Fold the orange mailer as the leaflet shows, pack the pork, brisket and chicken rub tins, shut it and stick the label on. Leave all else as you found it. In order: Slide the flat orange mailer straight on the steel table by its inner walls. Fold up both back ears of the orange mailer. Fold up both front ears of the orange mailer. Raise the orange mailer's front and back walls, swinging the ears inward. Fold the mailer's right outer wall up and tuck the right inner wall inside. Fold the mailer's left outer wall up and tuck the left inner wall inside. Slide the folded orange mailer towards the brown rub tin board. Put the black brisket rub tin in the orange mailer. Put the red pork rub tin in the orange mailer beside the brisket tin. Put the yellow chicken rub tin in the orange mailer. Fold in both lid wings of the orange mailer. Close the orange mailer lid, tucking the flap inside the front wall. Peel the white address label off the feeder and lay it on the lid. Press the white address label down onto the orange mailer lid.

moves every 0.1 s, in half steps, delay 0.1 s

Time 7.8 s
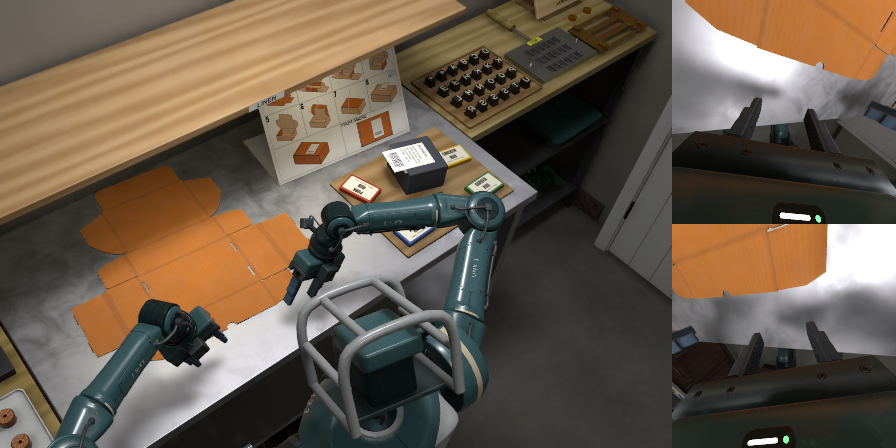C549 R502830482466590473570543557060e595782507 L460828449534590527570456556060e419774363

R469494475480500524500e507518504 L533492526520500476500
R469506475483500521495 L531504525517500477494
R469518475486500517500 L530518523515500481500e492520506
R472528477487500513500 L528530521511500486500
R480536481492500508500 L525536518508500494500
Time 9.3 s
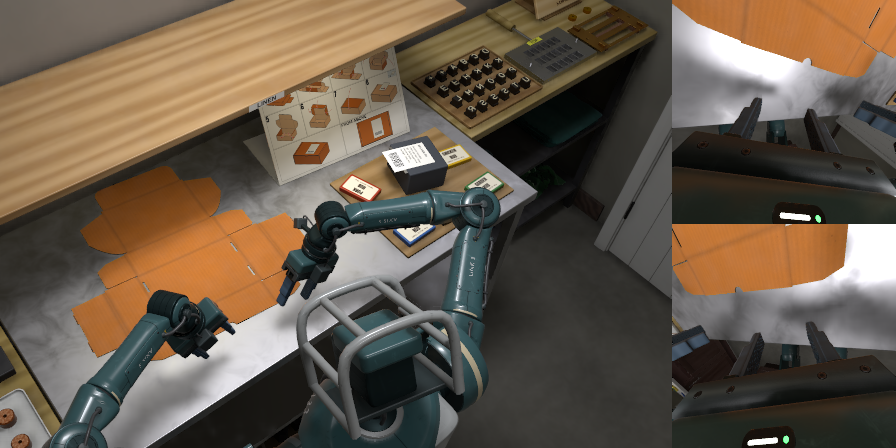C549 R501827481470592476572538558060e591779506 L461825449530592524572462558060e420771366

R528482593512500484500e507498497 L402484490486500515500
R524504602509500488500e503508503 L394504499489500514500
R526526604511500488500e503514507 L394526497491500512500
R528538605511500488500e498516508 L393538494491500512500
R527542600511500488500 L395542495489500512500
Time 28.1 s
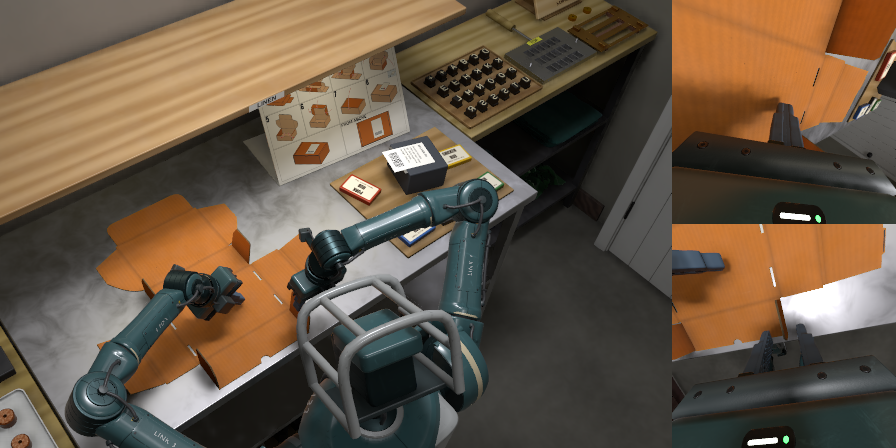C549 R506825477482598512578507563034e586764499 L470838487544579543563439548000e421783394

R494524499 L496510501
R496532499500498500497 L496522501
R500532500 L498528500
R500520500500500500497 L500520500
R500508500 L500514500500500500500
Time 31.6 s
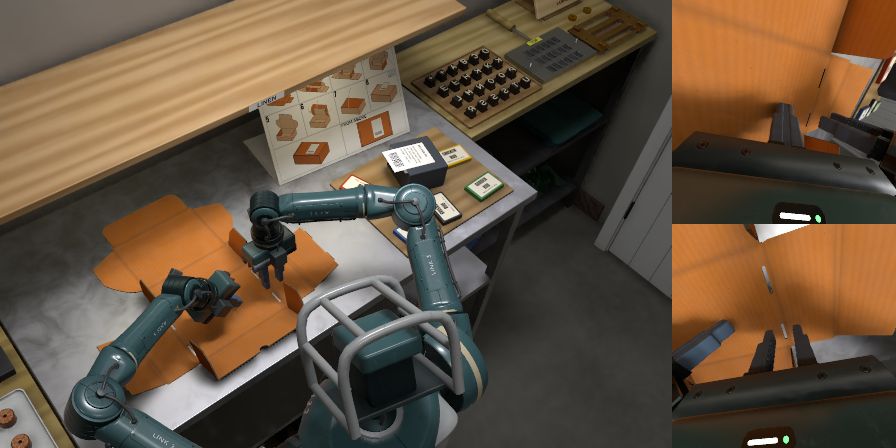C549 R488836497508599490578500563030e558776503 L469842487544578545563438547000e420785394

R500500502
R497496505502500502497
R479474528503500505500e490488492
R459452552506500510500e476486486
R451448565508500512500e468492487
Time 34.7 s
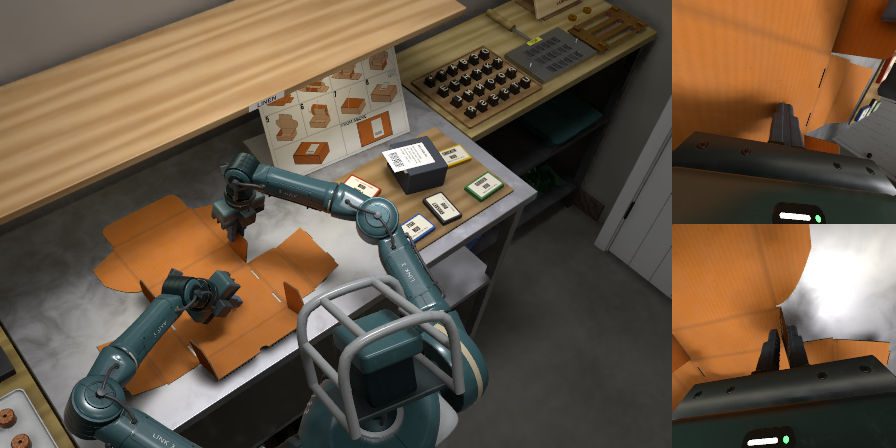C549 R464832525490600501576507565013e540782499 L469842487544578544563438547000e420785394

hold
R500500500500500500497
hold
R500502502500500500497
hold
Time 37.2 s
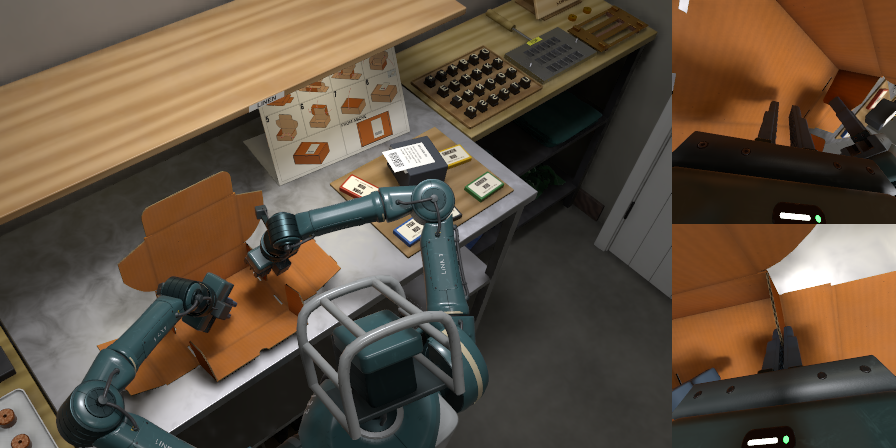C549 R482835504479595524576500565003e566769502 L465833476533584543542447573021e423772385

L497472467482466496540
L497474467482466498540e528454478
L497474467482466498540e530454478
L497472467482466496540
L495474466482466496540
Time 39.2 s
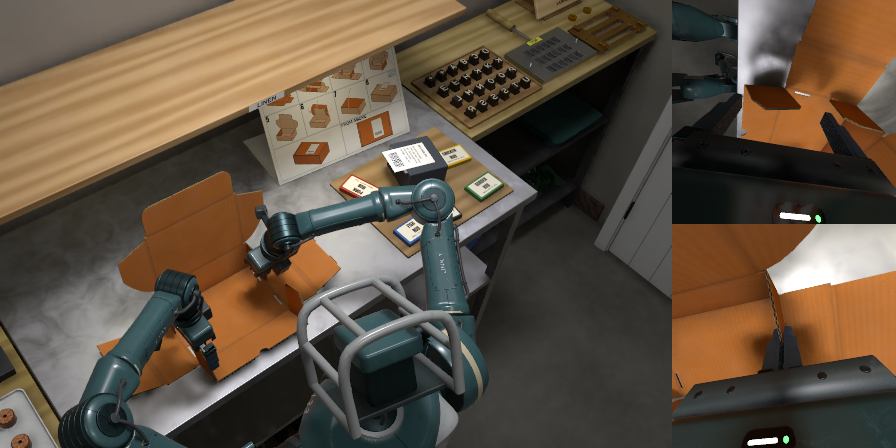C549 R482835504479595524576500565003e566769502 L452824447508599507435500576110e430758372

hold
hold
R500510498498500498504 L493516505500504500500
R501512496 L483524511500506500500
R503516495 L471504528
R503518495 L461480547
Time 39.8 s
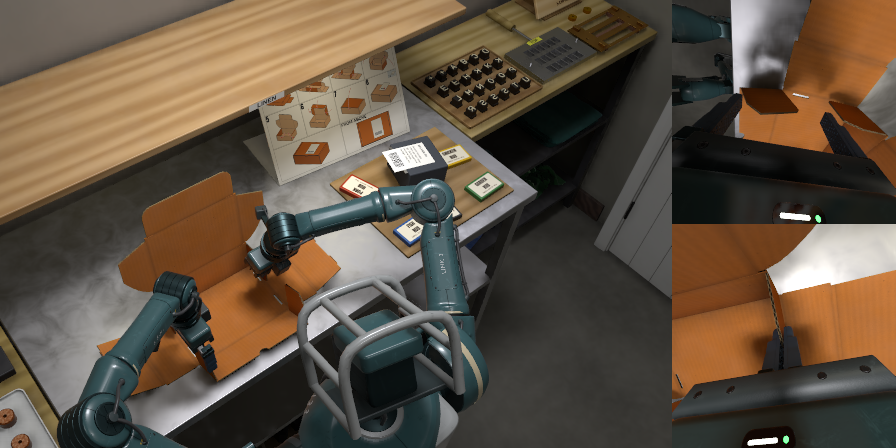C549 R482835504479595525576500564002e566769502 L451827448508599507437500577110e429759373

R503518495 L452480557
R503518495 L452492557500500502497e506508546
L461506547e507506541
L472516533499500504495
L479524522501500506500
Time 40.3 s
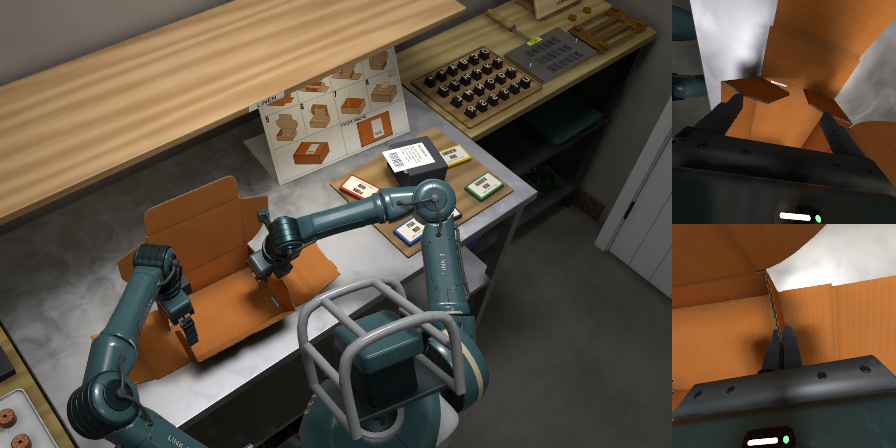C549 R483837503479594525577500564002e567769502 L441822461509599505437502578107e430761384

L486528515500500508496
L492530508
R500512498497498497523 L495528503501500504495
L496530501501500506500
L498530502500500508495
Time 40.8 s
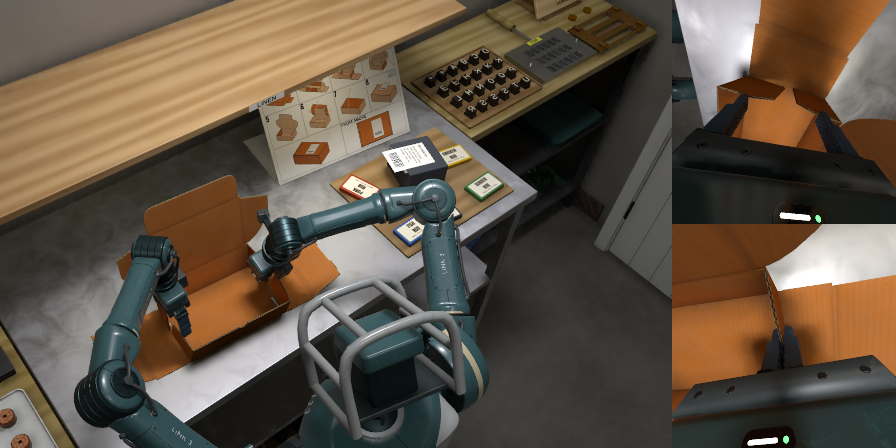C549 R483838502479595524576500565008e567770502 L438823464507600503437502578094e431762388

R498490500498500498500 L498532500499500506500
R500474500498500498495 L498532498499500504495
R507444497496500501500e519480490
R517426498491502502495e535478489 L501530496500500500495
R539440517489502504500e559496501
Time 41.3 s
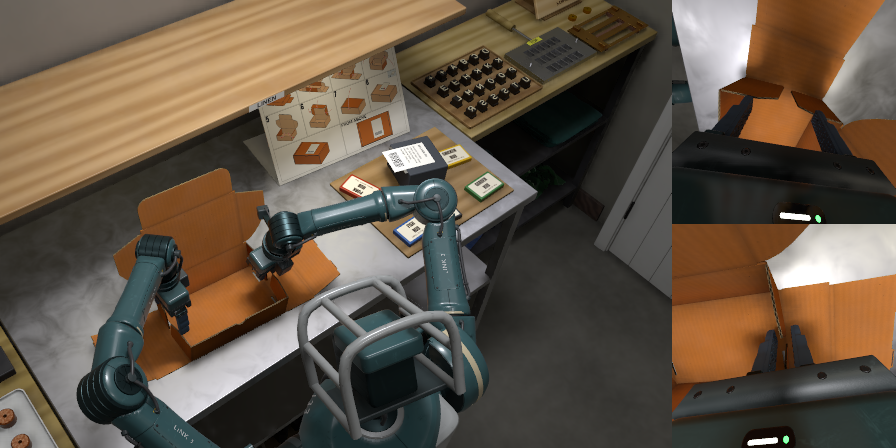C549 R484832502480595522576501565020e568768501 L438824465503600502437500577083e432762389

R561470540487502505495e579518514 L501526496500502500495
R572490555485502505500e588532518
R573502558485500505497e583538515 L501524496500500502495
R573508558485502505500e580542510
R575510558487502505497e575544505 L501522496500500500495
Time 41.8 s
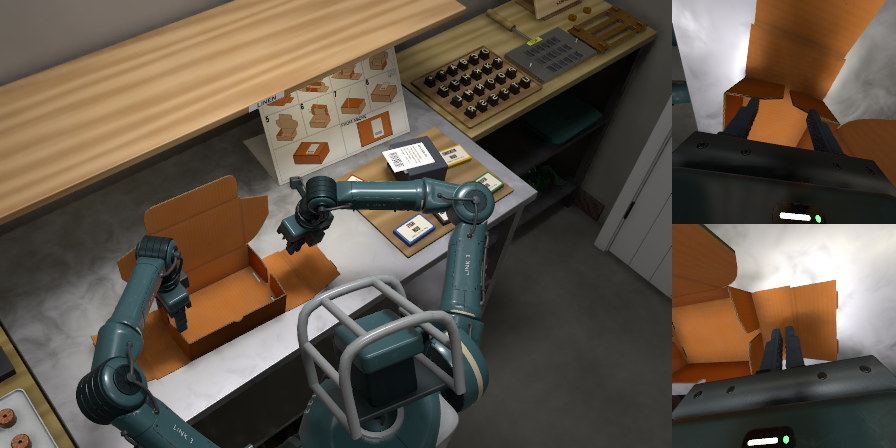C549 R500823512475596510577513563005e589773503 L438825465503600503437500577065e432762389

R571516557487502503500e566542500
R564528551487502503500e556542498
R538554531487502505500e536540502
R510578508487502505500
R496572499487502503500
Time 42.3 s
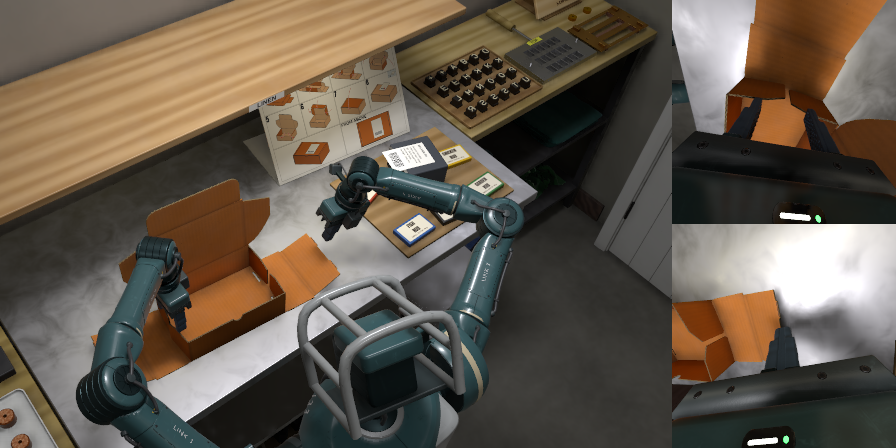C549 R517830525470595498577525559000e605784504 L438825465503600503436500577060e431762389

R495552497489502502500
R495526497
R496510499498500502500
R498502500
hold
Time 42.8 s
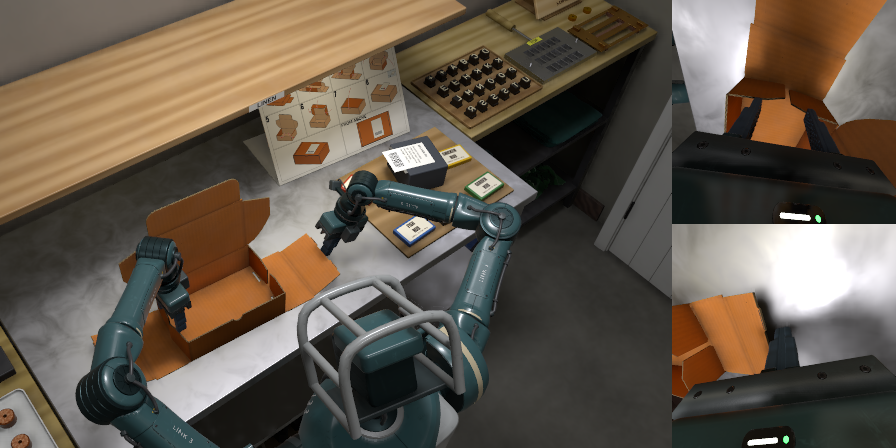C549 R517842525468594491577532556000e606790505 L438825465503600503436499577060e431762389

L501518494498502500495
L501520494
L501518496500500500500
L501518494
L501520494
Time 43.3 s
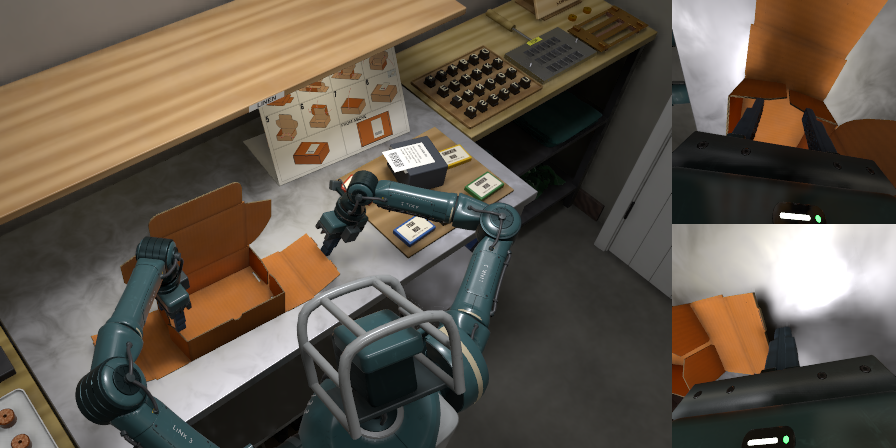C549 R517842525468594491577532556000e606790505 L438826464503600503437500577054e431762389

hold
L501520494498500500497
hold
hold
hold
hold
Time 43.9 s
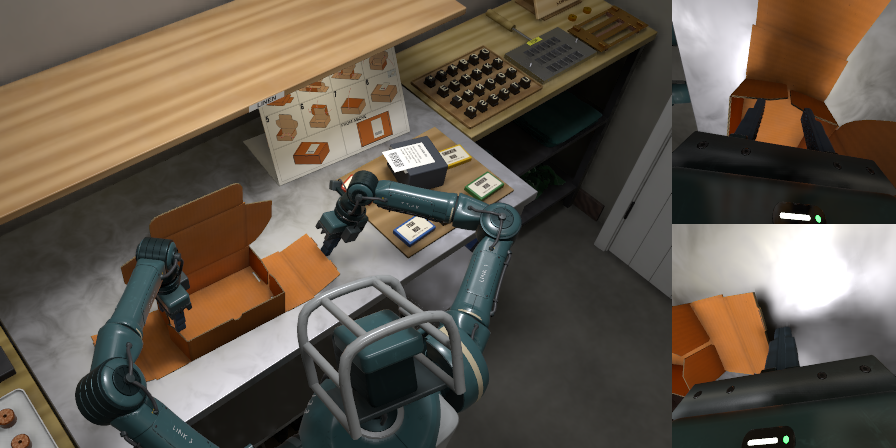C549 R517842525468594491577532556000e606790505 L438826464503600502436500577051e431762389

R490496479501510504500
R479488458502518509500
R458464451504512511500e495478495
R438444447504504509500
R436436455512502503500 L502520500
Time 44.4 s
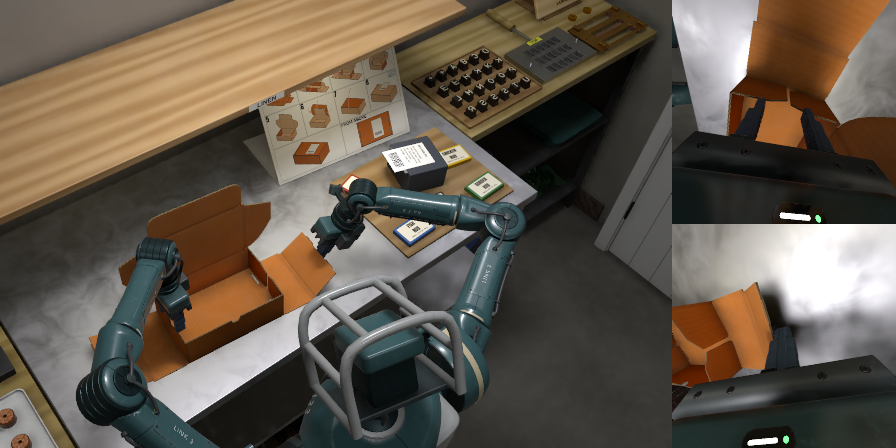C549 R511836516461592496579536550000e607788504 L438826464503600502437500577050e431762389

R445430463517502498507
R445436463522500495500
R441448460522500493523e432434485 L500520500502500500500
R439464460522500493500e427436479
R441478462525500491531
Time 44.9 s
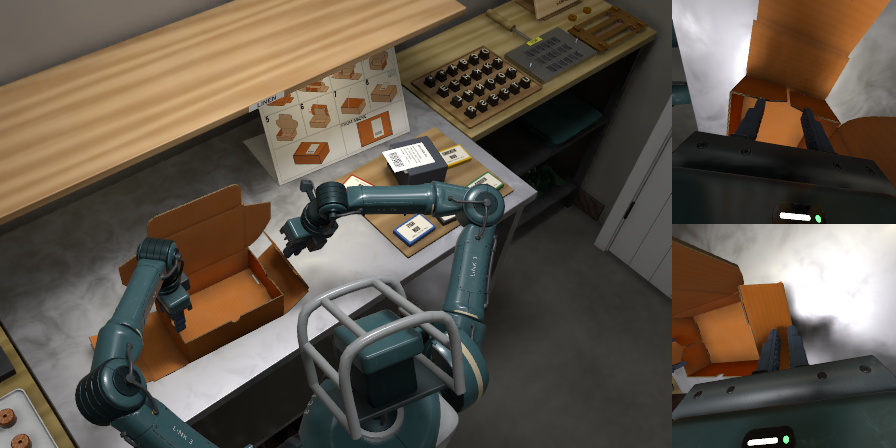C549 R495820506465593513581523554017e591772503 L438826464503600502437500578051e431762389

R442490466527500490500
R441500470527500490528
R451520481523500491500
R467542491518500494520
R485556503e470502497
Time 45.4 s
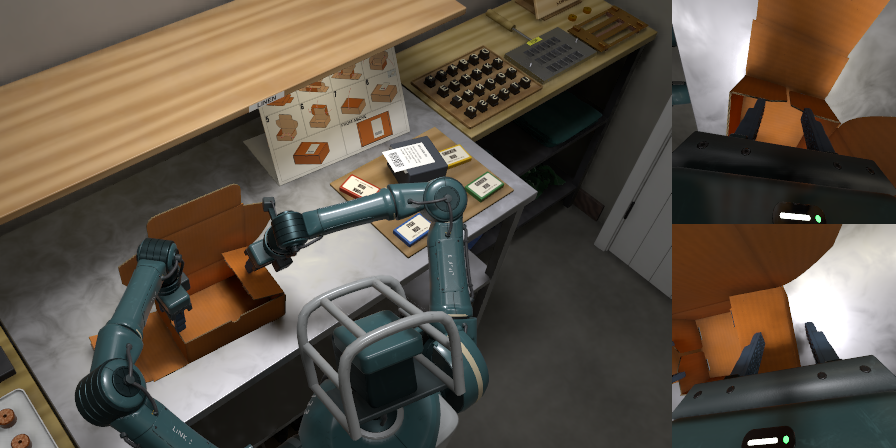C549 R481820498474590535582502557062e569760496 L438826464503600503437499578051e431762389

R498560510502500500486
R506560518502500498500
R510560521503502497473
R509544514509502498500
R508526508515502497485
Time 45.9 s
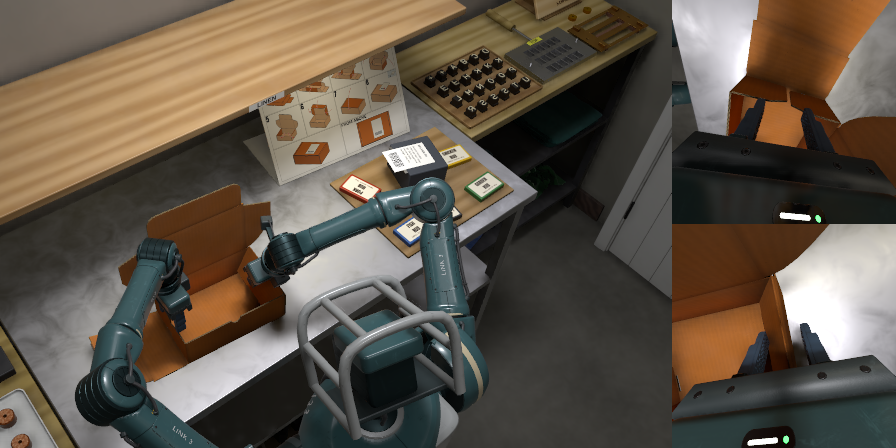C549 R481835500474589539582499557041e565763498 L438825464503600503437500577051e431762389

R514516509519504496500
R518514510522506495500
R514512509
R511510507505502495500
hold
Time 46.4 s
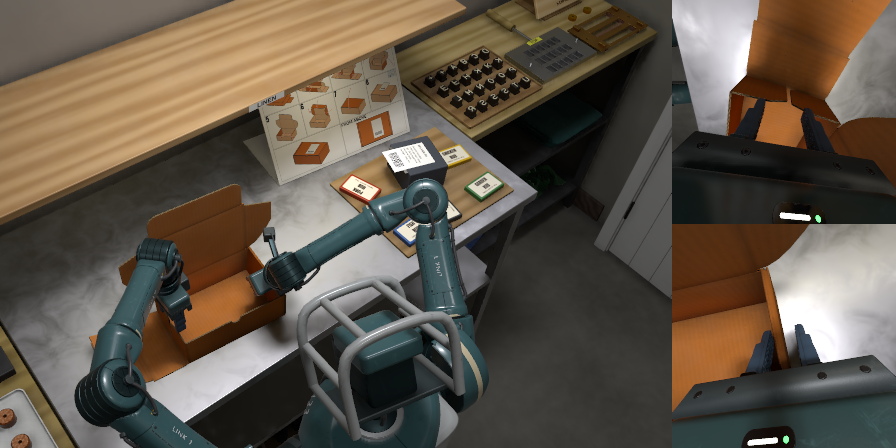C549 R483837501476582552583491554031e561761495 L438825464503600503437500577051e431762389

hold
hold
hold
hold
hold
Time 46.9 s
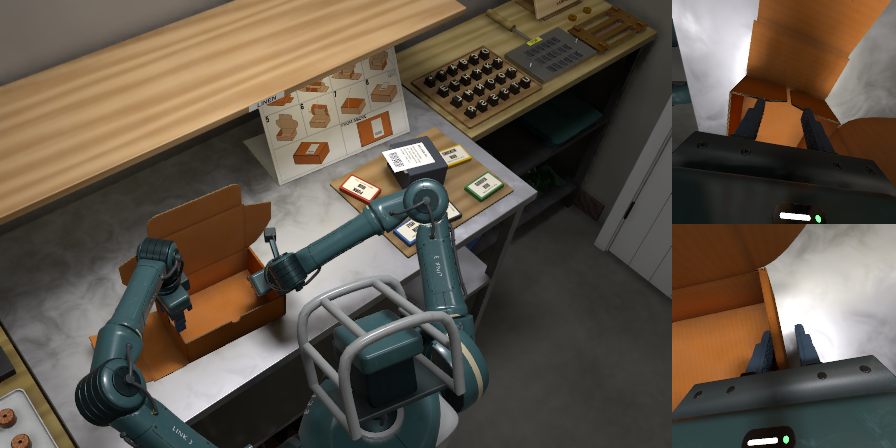C549 R483837501476582552583490554030e561761495 L438825464503600502437500577051e431762389

R503506505
hold
hold
hold
hold
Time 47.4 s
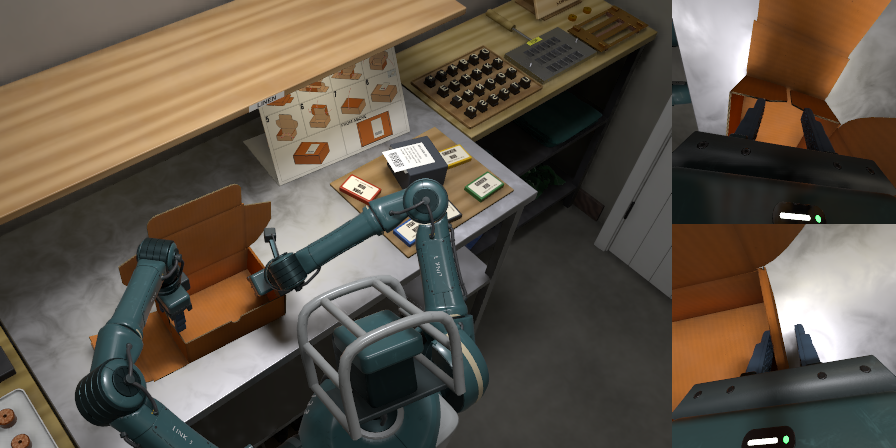C549 R483837501476582552583490554030e561761495 L438825464503600502437500577051e431762389

R502506500
R499510496499504496500
R499522496
R500530498e486504499
R500530500
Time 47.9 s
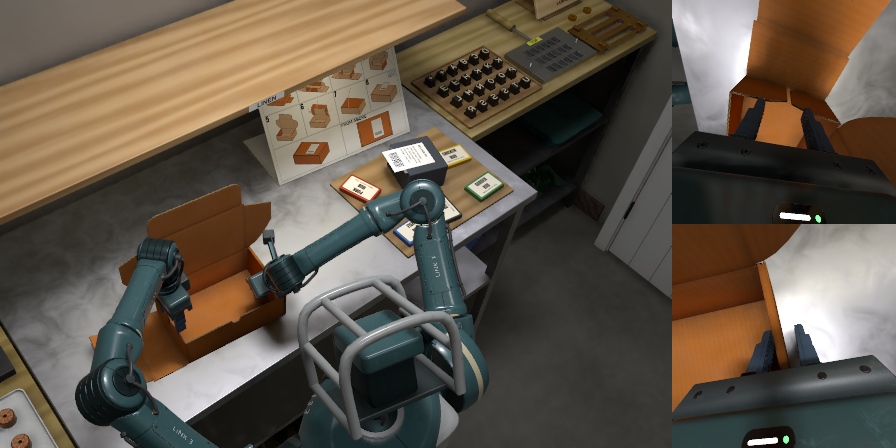C549 R483839500478582552584489553030e560761495 L438825464503600502437500578051e431762389

R502522502
R505508505
R510496510
hold
R506504508
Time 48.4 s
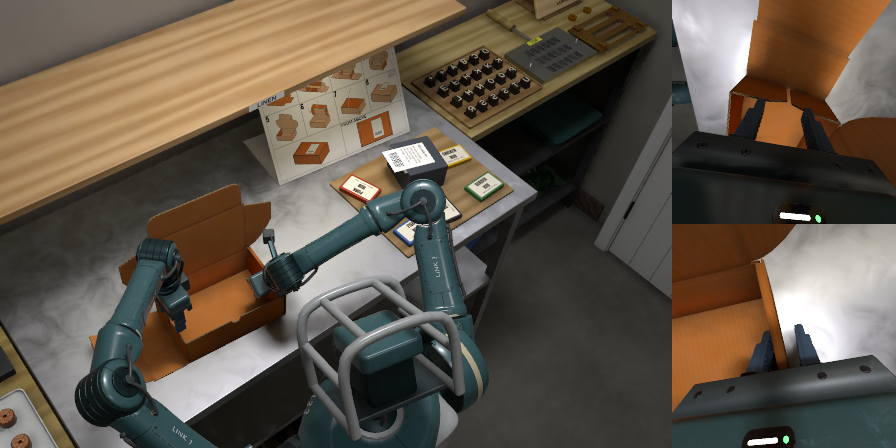C549 R484839501479584551584489553030e560761495 L438825464503600503437500577051e431762389

R503514505
R503524505
R503536505502500500500
R503544505
R503544505
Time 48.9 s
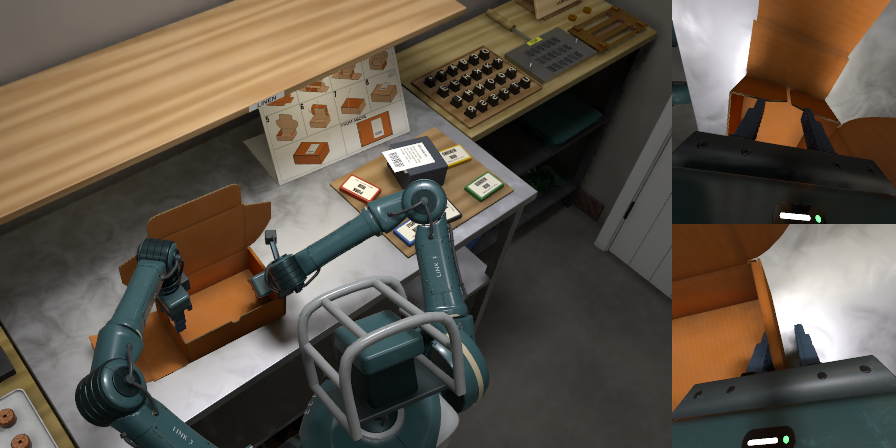C549 R484840501478583551584490553030e561762495 L438825464503600503437499577051e431762389

R503540505 L498518500
R499526504 L498498500500506500500
R495512503 L495478497502514500460
R495508503 L480470489508524502460
L467474482509532504460
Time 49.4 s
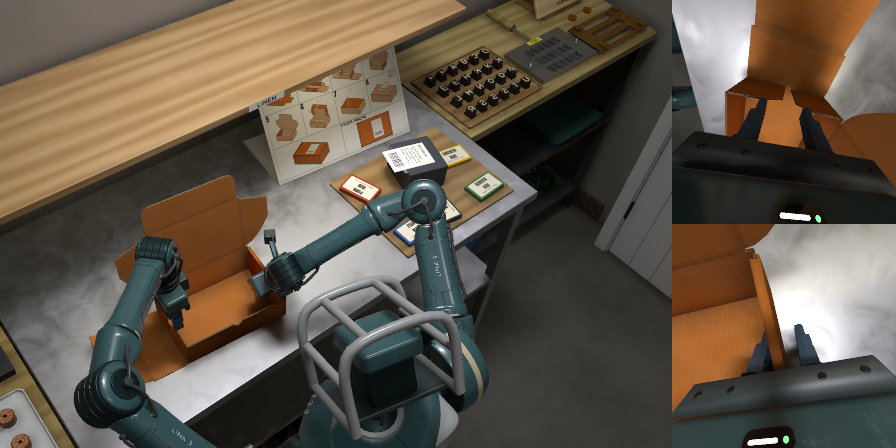C549 R484840500479585549584490553030e561762496 L437822463503600504443498582042e431762388

L458488476509536504462
L455500473507538504500e477512456
L453506471508538502500e477516456
L453508473508536502500
L453508473507536504500
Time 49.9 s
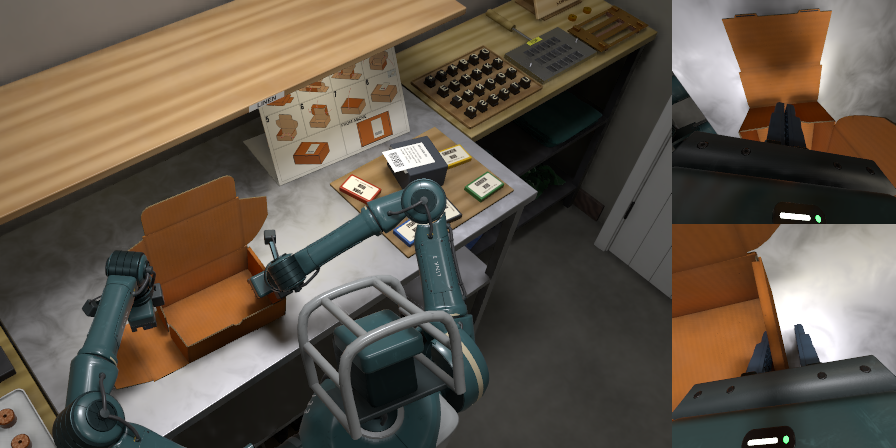C549 R484839500478583550584490553030e561762495 L426820456503599512475489596000e425765376

L455508473509536504500
L455508471509536504500
L453508471507538504500
L453506473507538504500
L455506473507536504500
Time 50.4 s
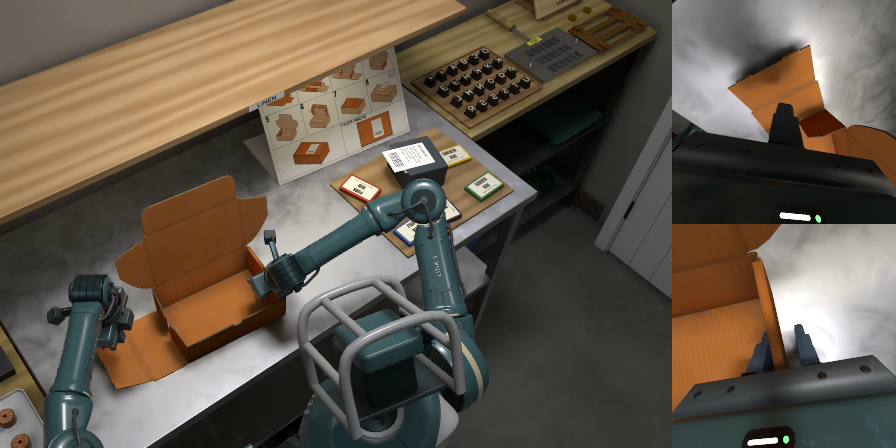C549 R484840500478583551584490553030e561762495 L413822448505598519510481598000e419773365

L455508473507536504500
L453512473507536504500e492522472
L458520476508536502500e494522474
L468530480508538502500
L480542489507538504500
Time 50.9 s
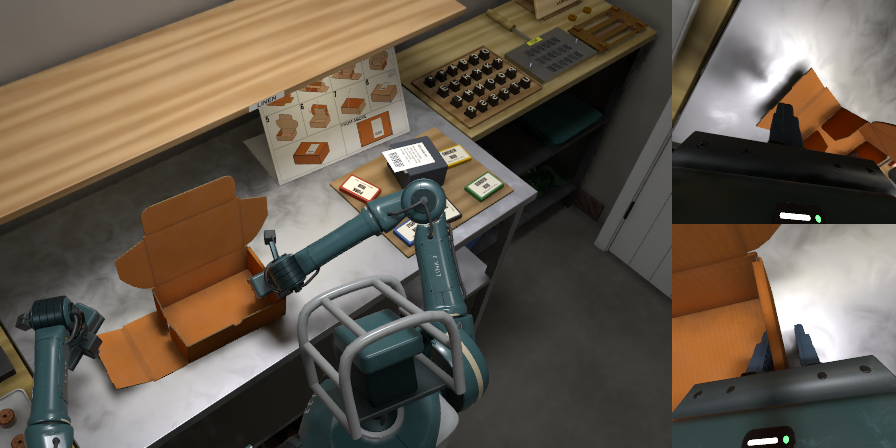C549 R484840500478583551584490554030e560762495 L402825441510596525542473587000e416780356

L492550498509536504500
L502554502509536504500
L505554503507536504500
L505542505505532503500
L503530505506524501500
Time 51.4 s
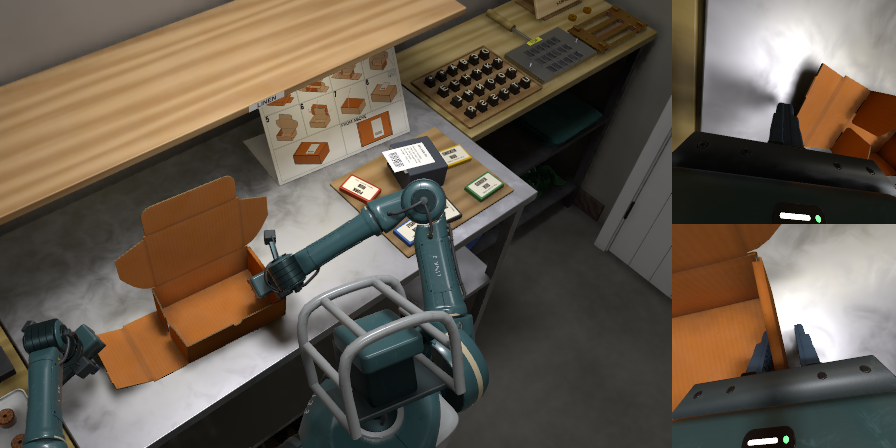C549 R484840500478583551584490554030e560762495 L401839440516595528570469564000e414788354

L500516502504512501500
hold
L500502502
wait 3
L498504502
hold
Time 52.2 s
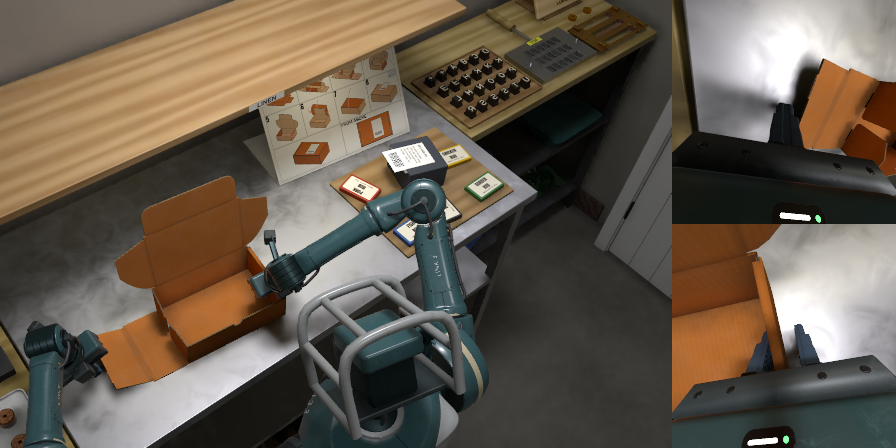C549 R484840500478583551584490553030e560762495 L401841441518594529575469558000e413790354

hold
hold
L500482502
L500460502e505480503
L498452500496490499500
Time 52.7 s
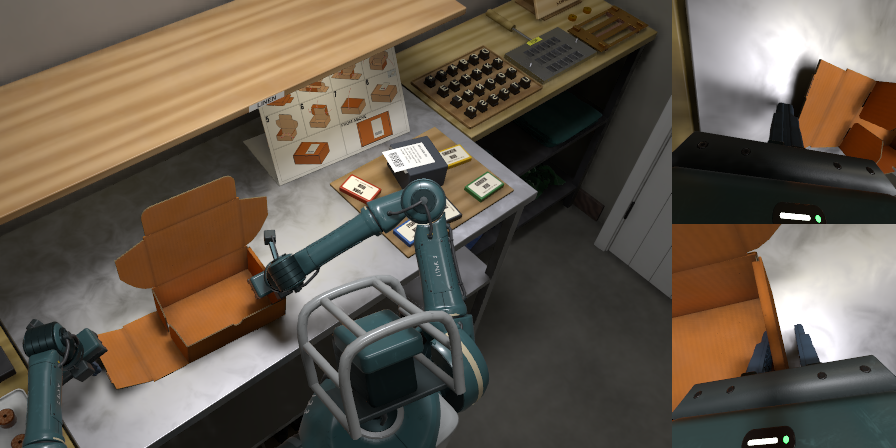C549 R484840500478583551584490553030e560762495 L401838441518594529575469558000e413790354

L498454500495478497500
L498452502493470496500
L500452502491466496540
L502454502491464496540
L503456505491462496540
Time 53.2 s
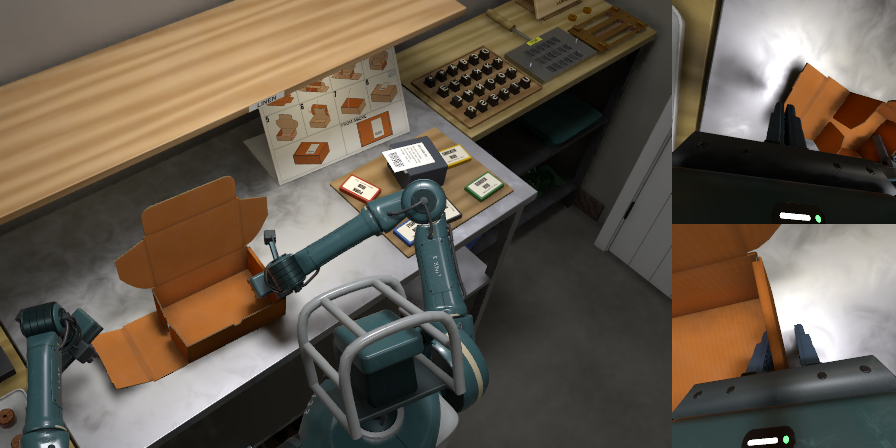C549 R484840500478583551584490553030e561762495 L402825441513596526558471576007e415783355

L510460510491462496540e513466517
L519466517491464496540
L528478521490464498540
L535490526491464496540
L539500529491462496540
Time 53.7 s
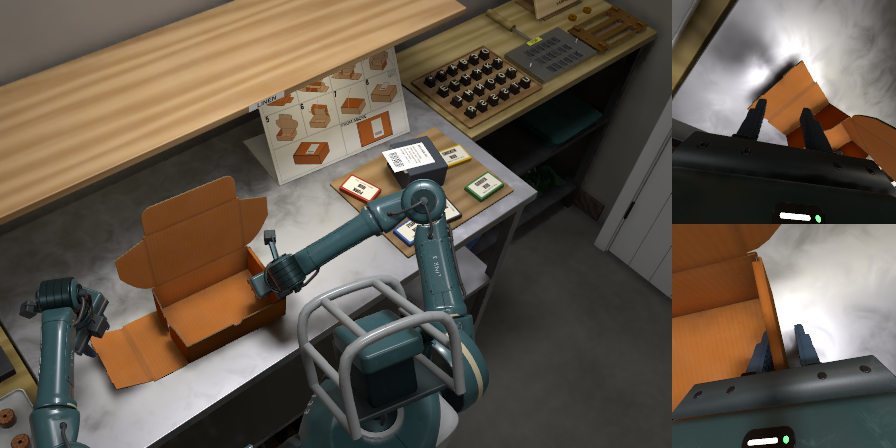C549 R484840500478583551584490553030e561762495 L407816444507598521527478594052e418775360

L539506527491464496537
L539506527491464496500
L539506527493464496500e517472533
L539506529493462496500
L539504529491462496500
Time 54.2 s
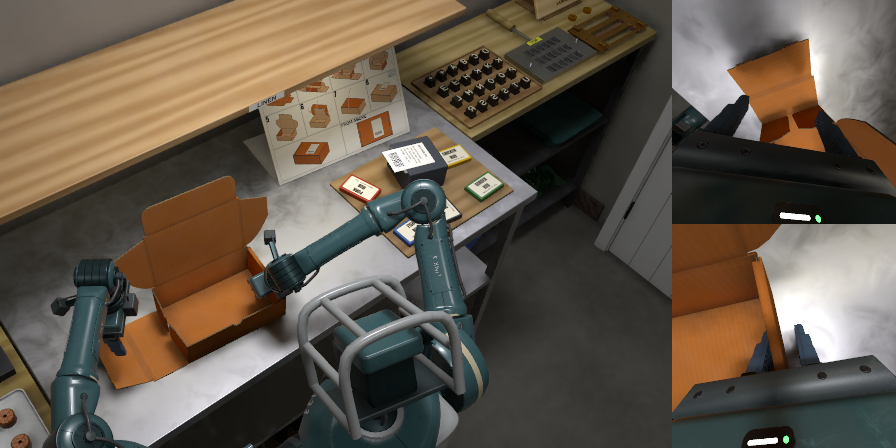C549 R484840500478583551584490553030e561762495 L418816452504599514492486599094e422768369

L539506527491464496500
L539506527491464496500
L537506527491464496500
L539508529491464496500
L539512527493468496500
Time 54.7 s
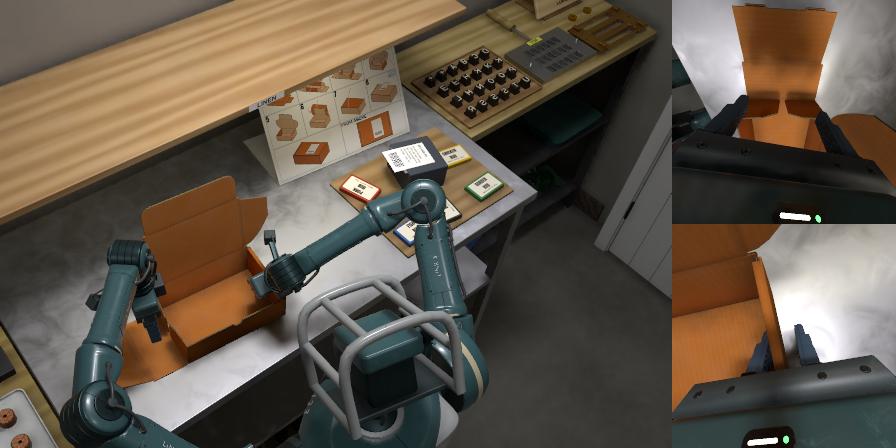C549 R484840500478583551584490553030e560762495 L429817459504600506458496590094e427763380

L534514524495474497500e521488533
L519518517497486497500
L508524508
L502534502500500500500
L498538502
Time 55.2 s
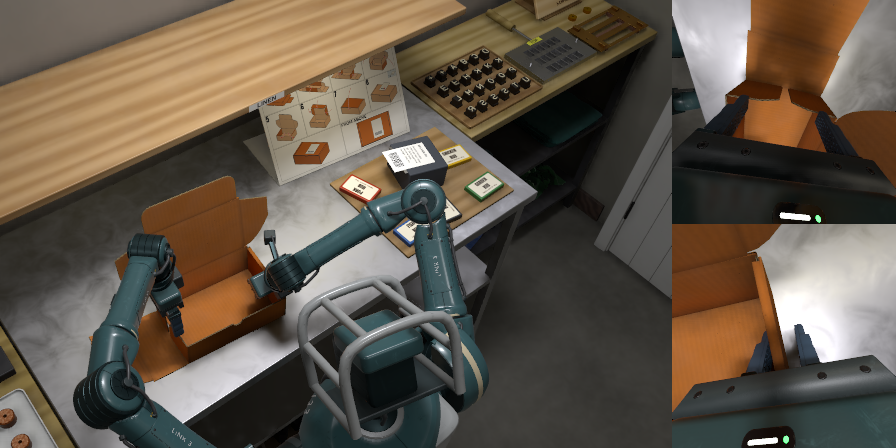C549 R484840500478583551584490553030e560762495 L436822463504600503444500583094e431762387

L498526502
L498518498500500500481
L498520498
hold
L498516500
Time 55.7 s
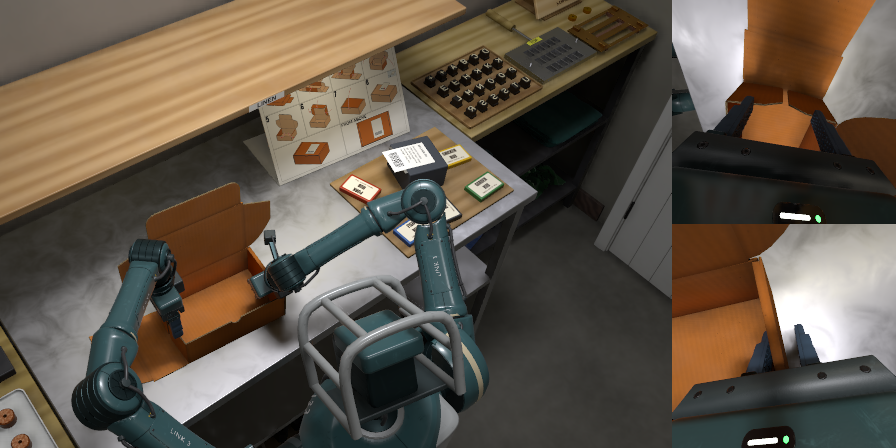C549 R484840500478583551584490553030e560762495 L436825463505600503444500583077e430763388

hold
hold
R502502502
R507494504
R507496504
R503504503
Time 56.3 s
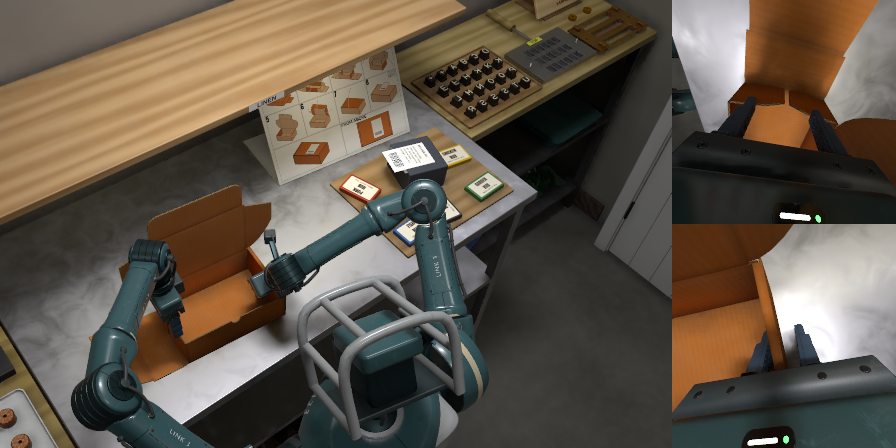C549 R484839500478583551584489553030e561762495 L436825463505600503444501583075e430763388

R502512502
R502524502e490500498
R503540503
R503552503
R503552505
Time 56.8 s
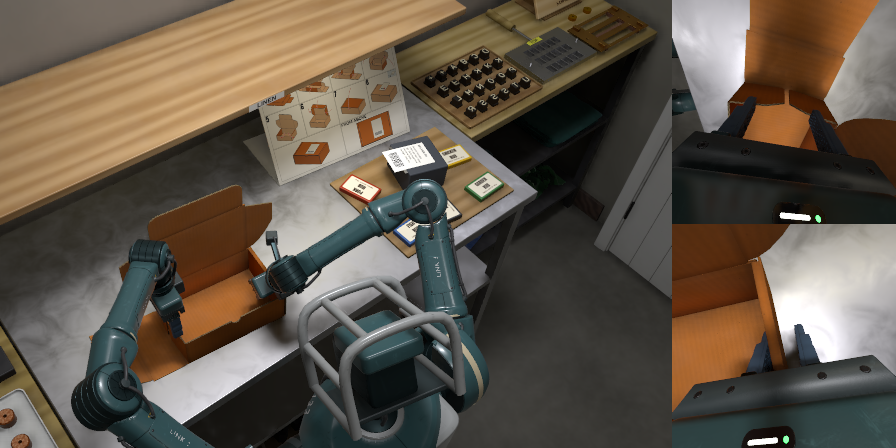C549 R484840500477583551584490553030e561761495 L436825463505600503444500583074e430763388

R503546505
R499528504
R495510503
R493506503
hold
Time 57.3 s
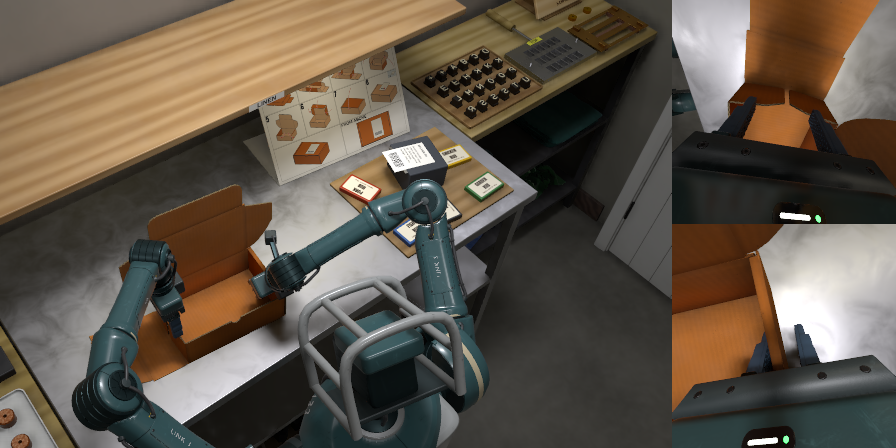C549 R485840500479585548584490553030e561762496 L436825463505600503444500583074e430763388

hold
hold
L495492503502506500500
L492472500503514503460
L481466492507524504460
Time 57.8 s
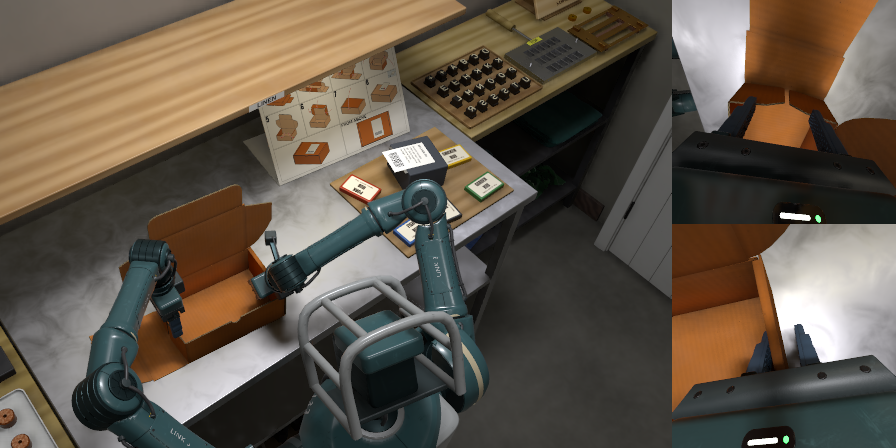C549 R484840500478583550584490554030e561762495 L436825463505600503445501584074e430763388

L469474481509530504460
L459492474509534504460
L455502473510536502460e479512456
L457506474510534502460
L457508472509534504467
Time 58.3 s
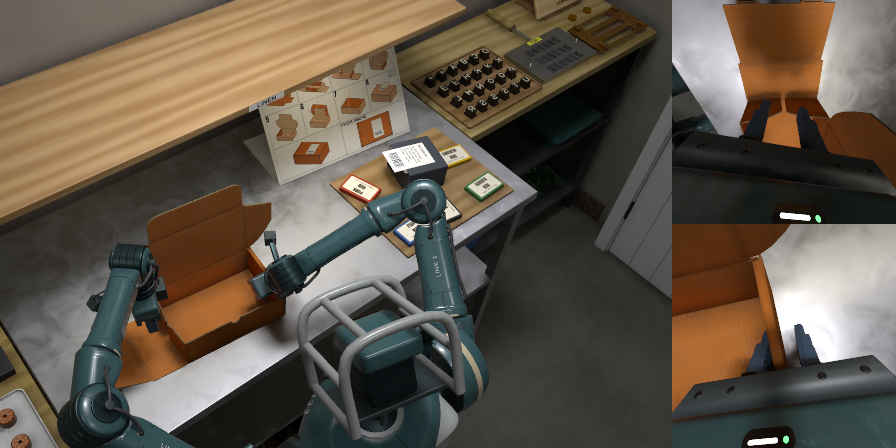C549 R484840500478583551584490554030e560762495 L427820458504599510471492595033e426765378

L455508471507534504500
L455508473507536504500
L457510474507534504500
L455510471507534504500
L457508472507534504500
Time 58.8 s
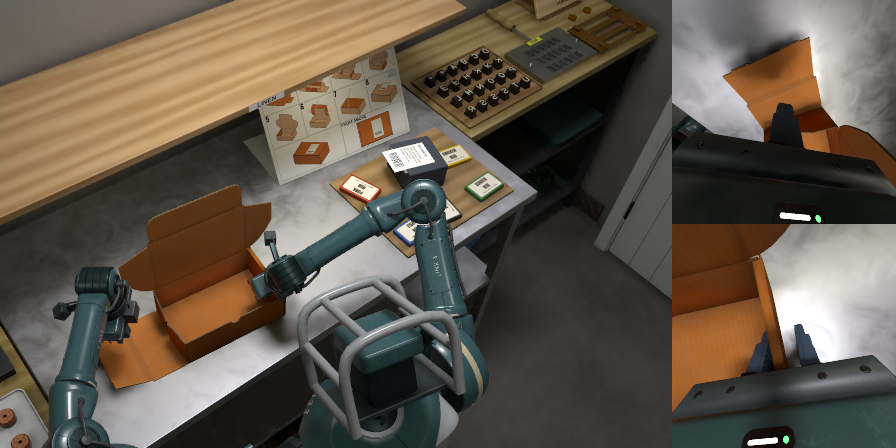C549 R484840500478583551584490554030e560762495 L416821450505598517504483598000e420771367

L457508474507536504500
L457510474508536502500
L457512474510534502500e493522470
L461522475509534504500
L469534481507534504500
